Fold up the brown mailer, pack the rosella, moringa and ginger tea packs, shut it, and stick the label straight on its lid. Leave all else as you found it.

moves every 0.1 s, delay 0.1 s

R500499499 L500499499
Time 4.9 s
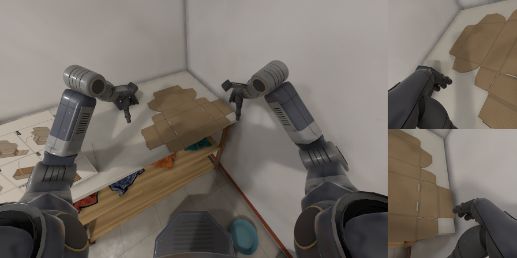C551 R546599356500600500499500600096t515488623i521606624m504606625r487607622l472604602e597593291 L432600355500600500502500400096t515512623i521394624m504394625r487393622l472396602e396599280

R500497499 L500497499
R500491499e500491500 L500491499e500491501
R500483499e500483500 L501483499e501483500
R500476499e499478501 L501476499e501477501
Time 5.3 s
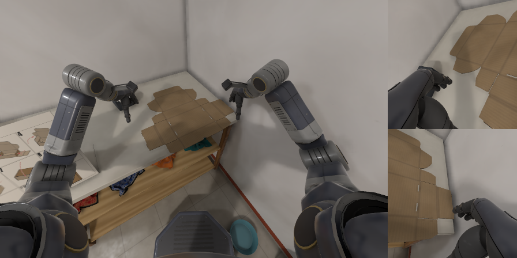C551 R546599356500600500499500600096t515488623i521606624m504606625r487607622l472604602e597593291 L432600355500600500502500400096t515512623i521394624m504394625r487393622l472396602e396598281

R500473498e499476502 L500473498e500475503
R500475499e500477502 L500475499e500477502
R500478499e500479501 L500478499e501479501
R500480499e499480500 L500480499e501480500
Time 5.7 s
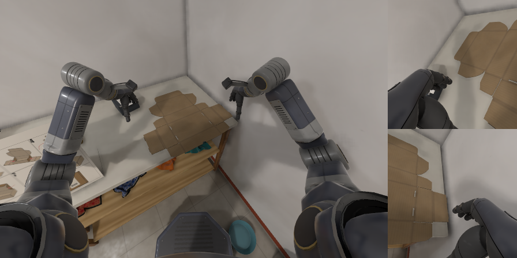C551 R546598356500600500499500600096t515488623i521606624m504606625r487607622l472604602e597593291 L432599355500600500502500400096t515512623i521394624m504394625r487393622l472396602e396599281

R501480499e500480499 L500480499e500480500
R501483499e500482498 L500483499e500482499
R500490499e500489498 L500490499e501488498
hold
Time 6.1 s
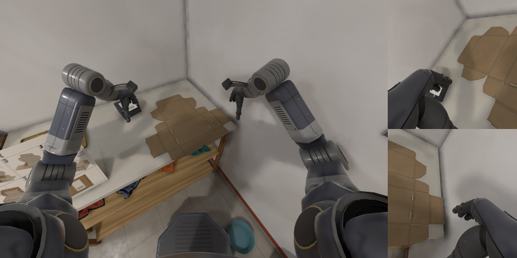C551 R546599356500600500499500600096t515488623i521606624m504606625r487607622l472604602e597593291 L432600355500600500502500400096t515512623i521394624m504394625r487393622l472396602e396599281

R500500499
hold
hold
hold
B502500505
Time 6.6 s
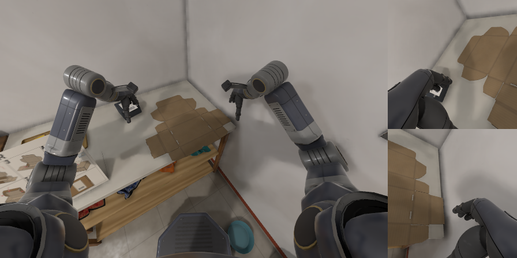C551 R546600356500600500499500600096t515488623i521606624m504606625r487607622l472604602e597593290 L432601355500600500502500400096t515512623i521394624m504394625r487393622l472396602e396599280

B507501518
B513503535
B519505550
B523506560
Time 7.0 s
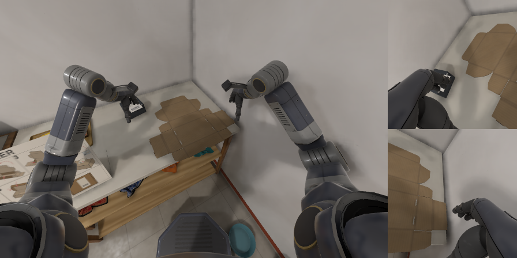C550 R546599357499600500499500600096t515488623i521606624m504606625r487607622l472604602e596593292 L432600355500600500502500400096t515512623i521394624m504394625r487393622l472396602e395599282

B524506565
B523506563
B521506556
B516504544
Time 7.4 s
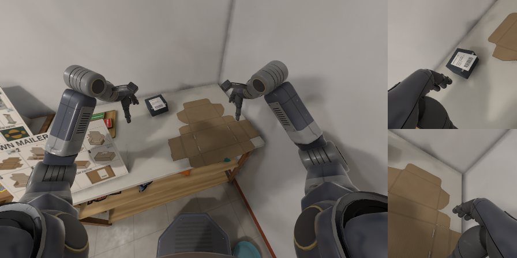C551 R546600356500600499499501600096t515488623i521606624m504606625r487607622l472604602e595593293 L432601355500600500502500400096t515512623i521394624m504394625r487393622l472396602e395599279

B510502529
B504501512
hold
hold
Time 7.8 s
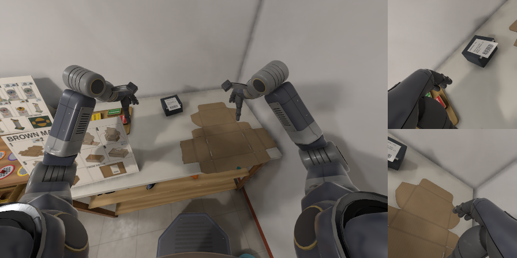C551 R546600356500600499499501600096t515488623i521606624m504606625r487607622l472604602e598593290 L432601354501600500502500400096t515512623i521394624m504394625r487393622l472396602e397599279

hold
hold
hold
hold
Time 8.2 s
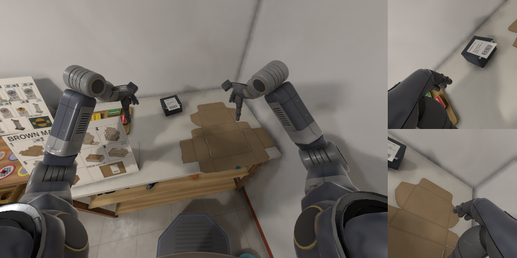C551 R546599356500600500499500600096t515488623i521606624m504606625r487607622l472604602e597593291 L432600355500600500502500400096t515512623i521394624m504394625r487393622l472396602e396599281

hold
hold
Lm500501500
Li498500500m500515500r500508501l500501501
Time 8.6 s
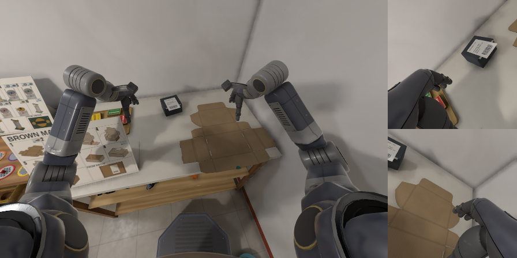C551 R546599356500600500499500600096t515488623i521606624m504606625r487607622l472604602e597593291 L432600355500600500502500400096t515512623i521394624m504394625r487393622l472396602e396599280

Li496500500m500547485r500538496l502520507
Li495500500m501554465r502562471l505552498
Lm502540454r502552451l507562471
Li498500500m502516466r503524452l505539452
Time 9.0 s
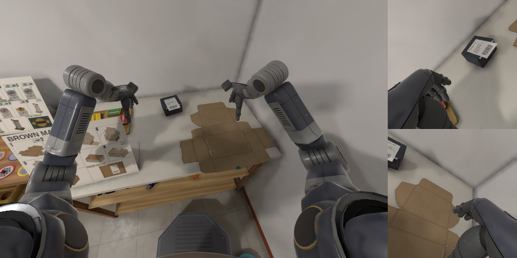C551 R546599356500600500499500600096t515488623i521606624m504606625r487607622l472604602e597593291 L432600355500600500502500400085t515512623i518395624m504429618r487421621l473409608e396599280

Ll502512463
Lm501501494l500499484
hold
Rm500499500 Lr500500499l501500498
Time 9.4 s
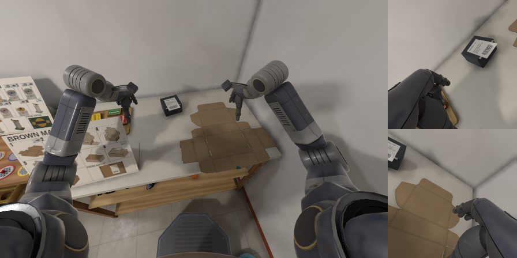C551 R546599356500600500499500600096t515488623i521606624m504606625r487607622l472604602e597593291 L432600355500600500502500400072t515512623i515395624m506456575r490460567l479461562e396599280

Ri498500500m500485500r500492501l500499501 Ll500500498
Ri496500500m500453485r500462496l502480507
Ri495500500m501446465r502438471l505448498
Rm502460454r502448450l507438471
